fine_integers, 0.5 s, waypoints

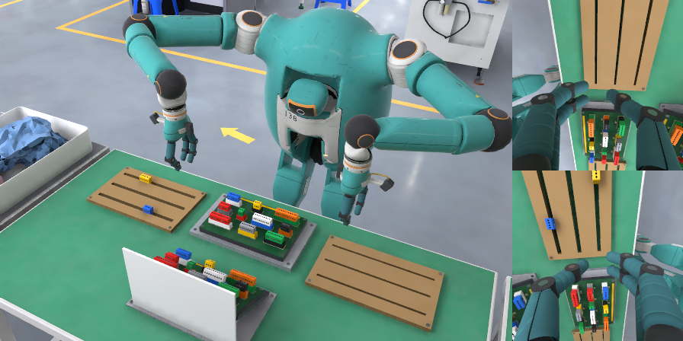R 429 -245 139, -6 1 -100, -100 0 6, 25, tips 0 -22 146, 12 20 146, -12 21 147. L 432 229 141, -7 1 -100, 100 -4 -7, 25, tips 0 22 145, 12 -21 146, -12 -21 147. Base. Camera 1302 400 880, -73 -35 -58, -44 90 2
42851,-24490,13928,21886,-21948,-759,2535,0,-2174,14557,1151,2042,14620,-1152,2100,14669,43190,22868,14129,-22290,-21371,682,2525,0,2167,14513,1151,-2079,14615,-1152,-2058,14654,0,0,0

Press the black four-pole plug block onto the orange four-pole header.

done
